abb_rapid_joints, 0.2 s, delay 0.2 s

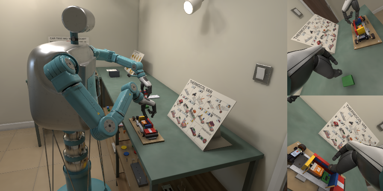R joints 38 14 -58 114 4 -89 49, 452 -9 91, 11 3 -99, 97 23 12, 8, tips 16 30 124, 15 63 125, 7 44 74. L joints 63 73 -73 114 77 -44 0, 447 279 114, -1 -1 -100, -75 66 0, 11, tips 15 -28 125, 15 -65 126, 6 -44 74. Torso joints 362. Base. Camera 346 -1025 600, 6 94 -35, 100 -5 4
T_ROB_R: MoveAbsJ [38.5,14.4,-57.7,113.6,4.3,-88.8,49.4], vmax, fine, tool0;
T_ROB_R: g_MoveTo 8.4;
T_ROB_R: Set_thumb [15.7,30.2,124.4];
T_ROB_R: Set_index [15.3,63.5,125.4];
T_ROB_R: Set_middle [6.6,43.8,74.5];
T_ROB_L: MoveAbsJ [63.4,72.5,-73.4,113.9,76.8,-44.4,-0.2], vmax, fine, tool0;
T_ROB_L: g_MoveTo 11.1;
T_ROB_L: Set_thumb [14.7,-28.4,124.8];
T_ROB_L: Set_index [15.2,-64.9,125.6];
T_ROB_L: Set_middle [6.2,-43.9,73.9];
Set_torso [362.2];
Set_base [0.0,0.0,0.0];

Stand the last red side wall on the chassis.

T_ROB_R: MoveAbsJ [39.7,30.4,-48.5,123.0,25.2,-84.0,36.9], vmax, fine, tool0;
T_ROB_R: g_MoveTo 8.1;
T_ROB_R: Set_thumb [15.5,30.2,124.9];
T_ROB_R: Set_index [15.7,64.1,125.2];
T_ROB_R: Set_middle [6.5,43.9,74.5];
T_ROB_L: MoveAbsJ [61.4,76.6,-72.0,115.2,67.2,-43.7,20.4], vmax, fine, tool0;
T_ROB_L: g_MoveTo 11.4;
T_ROB_L: Set_thumb [14.8,-28.2,125.0];
T_ROB_L: Set_index [15.1,-65.5,125.7];
T_ROB_L: Set_middle [6.6,-43.9,73.4];
Set_base [0.0,-0.2,0.0];
